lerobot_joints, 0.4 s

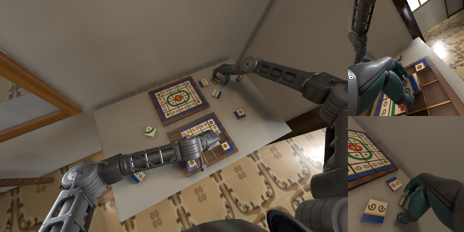R joints 78 61 -107 67 121 -28 -37, 619 -453 58, 0 1 -100, 90 43 0, 58, tips 15 10 124, 23 83 125, 6 83 125, -10 40 66. L joints 49 7 -93 101 31 -47 28, 290 -232 56, 0 -16 -99, -26 95 -16, 46, tips 15 -16 125, 24 -77 125, 6 -77 125, -10 -42 58. Torso joints 373. Base. Head -19 67. Camera 215 -19 733, 37 -13 -92, -33 -95 0
{"right_j1.pos": 77.5, "right_j2.pos": 60.6, "right_j3.pos": -107.4, "right_j4.pos": 67.3, "right_j5.pos": 120.5, "right_j6.pos": -28.3, "right_j7.pos": -37.4, "right_grip.pos": 61, "right_thumb_x.pos": 14.8, "right_thumb_y.pos": 9.8, "right_thumb_z.pos": 124.2, "right_index_x.pos": 23.5, "right_index_y.pos": 83.2, "right_index_z.pos": 125.5, "right_middle_x.pos": 6.0, "right_middle_y.pos": 83.4, "right_middle_z.pos": 125.4, "right_ring_x.pos": -9.7, "right_ring_y.pos": 40.1, "right_ring_z.pos": 65.5, "left_j1.pos": 49.1, "left_j2.pos": 6.7, "left_j3.pos": -93.4, "left_j4.pos": 100.5, "left_j5.pos": 30.8, "left_j6.pos": -46.8, "left_j7.pos": 28.3, "left_grip.pos": 48, "left_thumb_x.pos": 14.8, "left_thumb_y.pos": -15.8, "left_thumb_z.pos": 124.6, "left_index_x.pos": 23.8, "left_index_y.pos": -77.1, "left_index_z.pos": 125.0, "left_middle_x.pos": 6.2, "left_middle_y.pos": -77.1, "left_middle_z.pos": 125.2, "left_ring_x.pos": -10.1, "left_ring_y.pos": -41.9, "left_ring_z.pos": 57.5, "t1.pos": 373.3, "forward.pos": 0.0, "left.pos": 0.0, "turn_left.pos": 0.0, "pan.pos": -19.1, "tilt.pos": 67.0}

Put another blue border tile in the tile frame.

{"right_j1.pos": 76.8, "right_j2.pos": 53.2, "right_j3.pos": -109.5, "right_j4.pos": 56.0, "right_j5.pos": 123.9, "right_j6.pos": -25.9, "right_j7.pos": -33.9, "right_grip.pos": 61, "right_thumb_x.pos": 14.9, "right_thumb_y.pos": 9.0, "right_thumb_z.pos": 124.3, "right_index_x.pos": 23.4, "right_index_y.pos": 83.8, "right_index_z.pos": 125.5, "right_middle_x.pos": 6.0, "right_middle_y.pos": 83.8, "right_middle_z.pos": 125.4, "right_ring_x.pos": -9.7, "right_ring_y.pos": 40.1, "right_ring_z.pos": 65.6, "left_j1.pos": 50.5, "left_j2.pos": 0.6, "left_j3.pos": -97.2, "left_j4.pos": 96.6, "left_j5.pos": 36.3, "left_j6.pos": -42.5, "left_j7.pos": 22.8, "left_grip.pos": 33, "left_thumb_x.pos": 14.0, "left_thumb_y.pos": -23.8, "left_thumb_z.pos": 123.6, "left_index_x.pos": 23.5, "left_index_y.pos": -73.0, "left_index_z.pos": 124.6, "left_middle_x.pos": 6.9, "left_middle_y.pos": -73.9, "left_middle_z.pos": 125.1, "left_ring_x.pos": -10.1, "left_ring_y.pos": -42.6, "left_ring_z.pos": 56.7, "t1.pos": 373.1, "forward.pos": 0.0, "left.pos": 0.0, "turn_left.pos": 0.0, "pan.pos": -19.0, "tilt.pos": 67.0}
